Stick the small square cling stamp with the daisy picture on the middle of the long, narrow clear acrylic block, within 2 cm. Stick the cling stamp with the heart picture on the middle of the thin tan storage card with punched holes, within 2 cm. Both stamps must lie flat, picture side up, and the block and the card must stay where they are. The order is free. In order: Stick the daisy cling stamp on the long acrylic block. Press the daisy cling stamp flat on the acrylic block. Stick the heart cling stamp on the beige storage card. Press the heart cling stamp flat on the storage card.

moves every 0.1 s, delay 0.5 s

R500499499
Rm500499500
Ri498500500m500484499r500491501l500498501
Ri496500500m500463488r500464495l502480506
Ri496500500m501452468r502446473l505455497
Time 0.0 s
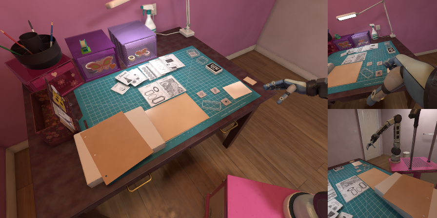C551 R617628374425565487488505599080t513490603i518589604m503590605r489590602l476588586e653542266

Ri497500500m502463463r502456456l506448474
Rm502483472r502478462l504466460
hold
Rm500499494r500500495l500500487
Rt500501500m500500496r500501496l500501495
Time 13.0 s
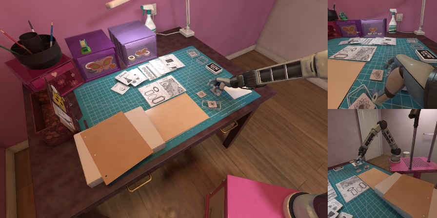C551 R565662415438574473461501592038t512505596i512574596m505537562r492534556l482533550e635560328

hold
hold
hold
R494503495501500499500e493500498
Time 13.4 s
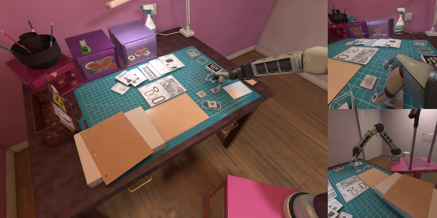C551 R566662425440571463448501585038t512505596i512574596m505537562r492534556l482533550e635568340

R487508491502500497500
R481511487503500496500
R479513486503500495500
R481514487503500495500
R484514489503501496500
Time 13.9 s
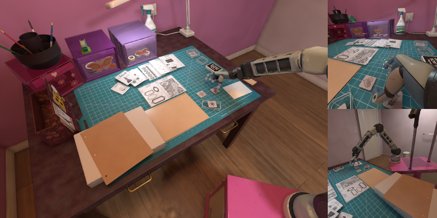C551 R566662425440571463448500585038t512505596i512574596m505537562r492534556l482533550e635569340

R490512492
R494511495501500498500
R498510498
R499508499
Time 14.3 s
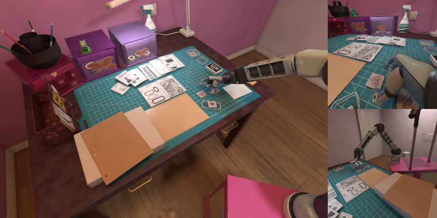C551 R558668420445576466447500585038t512505596i512574596m505537562r492534556l482533550e630568339

R500504499
Rt499507495i500491495
Rt500512495i500488496
Ri500487496
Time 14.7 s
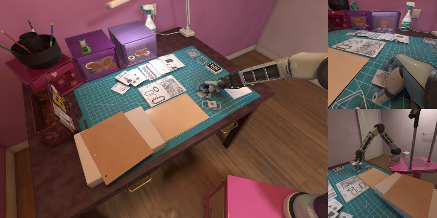C551 R554674418448579468448500585038t512505596i512574596m505537562r492534556l482533550e627569339

Rt499504499i499501500
Rt499500500i500501500m500500499r500500499
Rt499503500i500498499m500500497r500500497l500500498
Rt500504500i501495499
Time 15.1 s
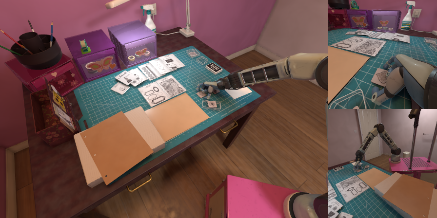C551 R554675418448579468448500585033t514508594i514570594m505537562r492534556l482533550e627570340

R500500499m500500497
Rt500508498i501492498m500500497r499500498l500500498
Rr499500498
Rt500508498m500500497r500500498l500500498
Rr500500498l500500498
Rm500500498r500500498
R500495499m500500498r500500498l500501498
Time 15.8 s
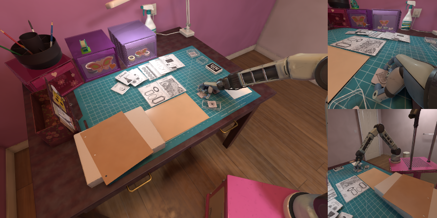C551 R554675418448579468448500585026t514513591i514565592m505537558r492534553l482533548e627570340

R499486498
R495477495500500501500t500507499i501494499m500501498r500501498l500501498
R488471489t500504499i500496499
R478471482499499502500t500503499i500497499m500500501r500501500l500501500
R470476476498499503500l500500501
R465478472498499503500m500499502r500501501
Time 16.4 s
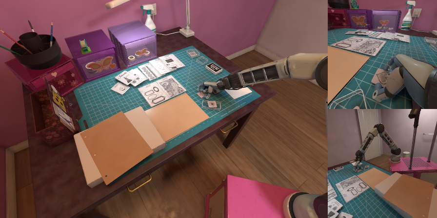C551 R554674417448579468448500585025t513513591i513565591m505537554r492534549l482534545e627570340

R463479471498499503500r500500501l500499501
R463480470498498503500e489493483
R462480469498498503500
R462481469499499503500
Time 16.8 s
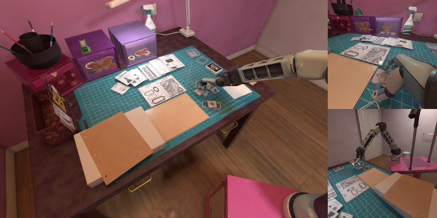C551 R547663412446578467447500585025t513513591i513565592m505537554r492535548l482535543e626565333

R462483470499499503500
R460487468
R460491468499499501500
R460494468499498501500
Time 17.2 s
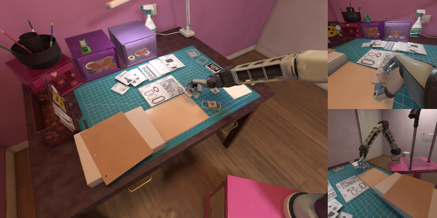C551 R530654399444574463445500584025t513514590i513566592m505537555r492535549l482534545e622562326

R459497467
R459499467501499500500
R460499468501499500500e480505492
R460498468500499501500e478505491
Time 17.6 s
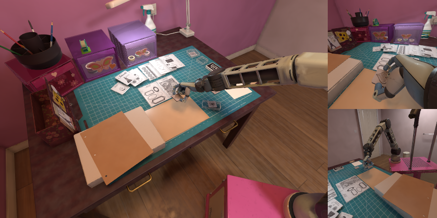C551 R513648386442571461444500583025t513514590i513566592m505537555r492535549l482534545e618560320

R459498467500498501500e478506492
R460499468e478508493
R459499467500499500500
R460498468500499500500
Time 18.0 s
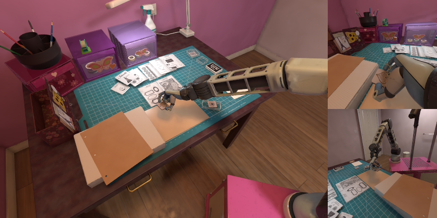C551 R494647372443571459442500582025t513514590i513566592m505537555r492535549l482534545e611561318

R463499470
R470498476500499500500
R478498482
R487498488
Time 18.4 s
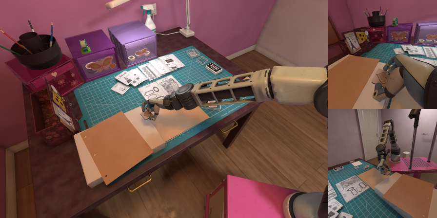C551 R476647358443571458441500580025t513514590i513566592m505537555r492535549l482534545e601564314

R495498495
hold
hold
hold
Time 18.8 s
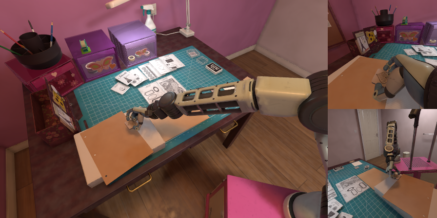C551 R461647346444571457439500579025t513514590i513566592m505537555r492535549l482534545e591568309

hold
R501499499
R500499498501500500500
R494502493502500499500
R487507487502500497500
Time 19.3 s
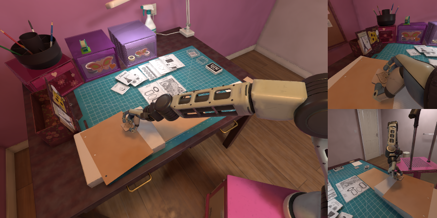C551 R459647344444571457439500579025t513514590i513566592m505537555r492535549l482534545e588569307

R480511483503500496500
R476513481504500496500
R478514481503500496500
R482513483503500496500
R487512488
R492512492502501499500
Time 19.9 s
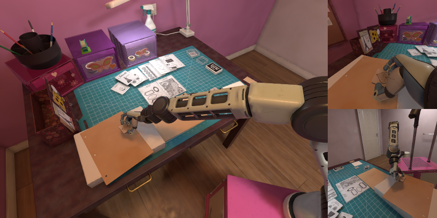C551 R456649342446573458439500579025t513514590i513566592m505537555r492535549l482534545e585570303

R497511497501501499500
R499509497t500502500m500500501
R501505499t500501500i500499500
Rt500499500i500501500m500500499
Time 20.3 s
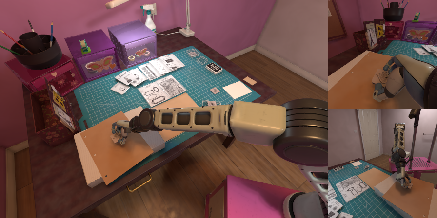C551 R447656334450578461439500579025t513514590i513566592m505537555r492535549l482534545e573576292

Rt499498500i499502500m500500499
Rt499496501i500504500
Rt499495502i499505501
Rt500497502i499504502
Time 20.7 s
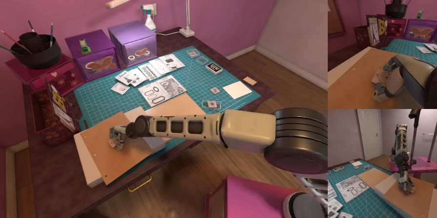C551 R444661332451579463439500579025t513513590i513566592m505537555r492535549l482534545e570579291

Rm500500502r500500502l500500501
Ri500501501
Rt500499500m500500502
hold
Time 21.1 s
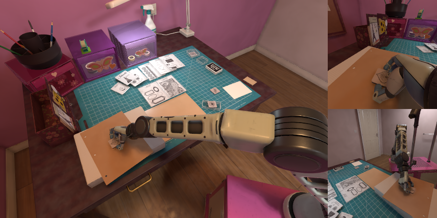C551 R444662332451579463439500579029t513511591i513568591m505537555r492535549l482534545e570579291

R500497500
R501495499
R503492496m500500502r500499501l500500501
R506490494m500500503r500500502l501499502
R510492488m500500504l501499503
R512496484m500500503r500500502
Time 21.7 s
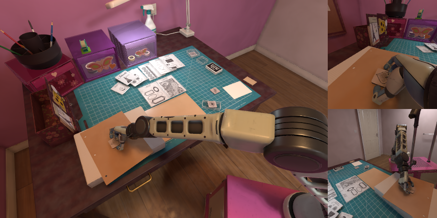C551 R444662332451579463439500580033t513508593i513571593m505537557r492535551l481534546e570579291

R509503487m500500502r500499502
R505508493r500500502l500500502
R503510498m500500501r500500502
R502508498
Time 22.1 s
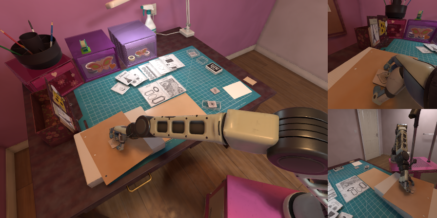C551 R445659331451579463439500580034t513508593i513571593m505537559r492534552l482534547e571577290

R501508499i499499501
Ri498499501
hold
Ri497499502
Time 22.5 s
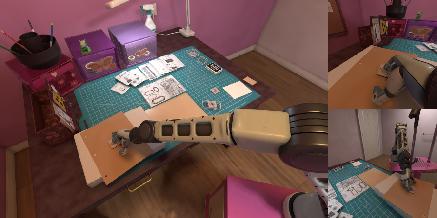C551 R449660326451579463440500580034t513508593i513571593m505537562r492534554l482533549e574574290

R501505498
R501501498i496498503
R501496499t500498502i496500505
R502488499i496500504e499497485
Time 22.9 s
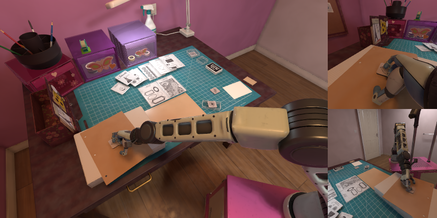C551 R449661326450579464439498580034t513508593i515572592m505537562r492534556l482533550e575574293

R504481500499500500500t500497503i497503505e503494485
R510473503498500501500t500497504i500503503e512488493
R517469508498500503500t500497504i501505503e521483503
R524468512497500504500t500497504i502503502e529480512
R528471513497500504500t500497503i501503503
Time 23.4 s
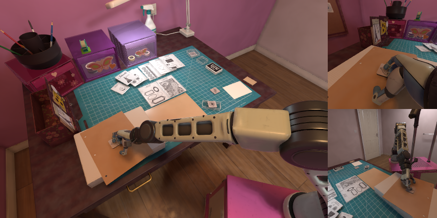C551 R449660326451579463439499579035t513507593i512572596m505537562r492534556l482533550e575573291

R529474513497499504500t500497504i501502503
R526478511497499504500i500502503
R519484508498500503500t500499503
R512488505498500502500t500498502i500501501
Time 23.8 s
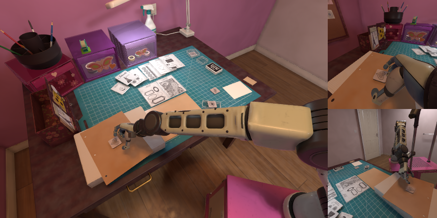C551 R454648329449577461439499580041t513503598i512577600m505537562r492534556l482533550e580568288

R506494502
hold
hold
hold
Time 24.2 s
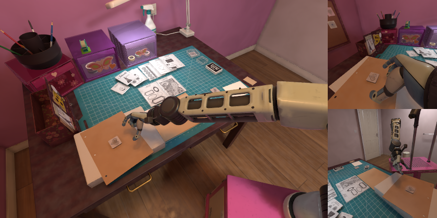C551 R465638334444572458439499579046t513500602i513580604m505537562r492534556l482533550e594561296

hold
R501499499
hold
hold
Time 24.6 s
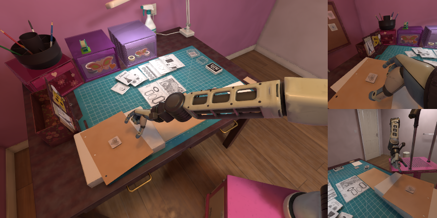C551 R468636335444570457439500579048t513498604i513581604m505537562r492534556l482533550e597559297

hold
hold
hold
hold
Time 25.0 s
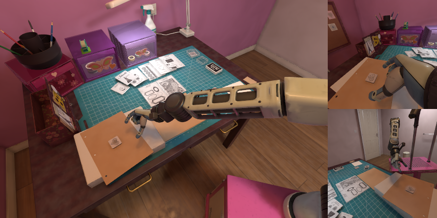C551 R468636335444570457439500579048t513498604i513581604m505537562r492534556l482533550e597559297

hold
hold
hold
hold
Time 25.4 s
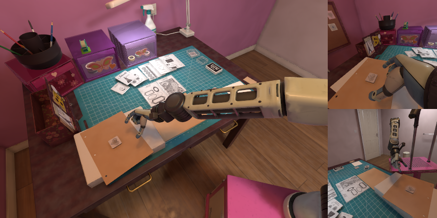C551 R468636335444570457439500579048t513498604i513581604m505537562r492534556l482533550e598559297

done
